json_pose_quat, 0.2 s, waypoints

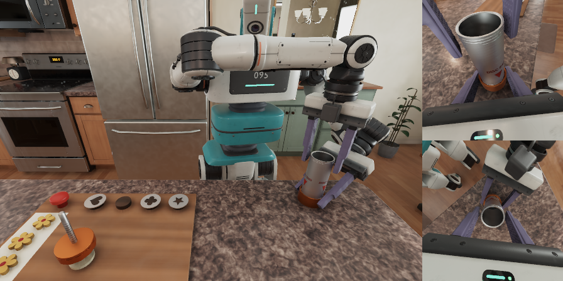R 402 81 131, 0 0 -100, 83 55 0, 67. L 403 77 21, 23 -76 -60, -96 -29 0, 65. Base. Camera 783 -273 411, -88 15 -45, 17 99 0
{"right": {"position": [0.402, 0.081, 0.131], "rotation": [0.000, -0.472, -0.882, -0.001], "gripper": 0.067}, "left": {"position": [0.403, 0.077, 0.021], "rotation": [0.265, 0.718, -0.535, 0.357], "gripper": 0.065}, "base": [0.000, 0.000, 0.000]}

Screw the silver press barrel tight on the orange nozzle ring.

{"right": {"position": [0.402, 0.080, 0.131], "rotation": [0.000, -0.257, -0.966, -0.001], "gripper": 0.050}, "left": {"gripper": 0.055}}
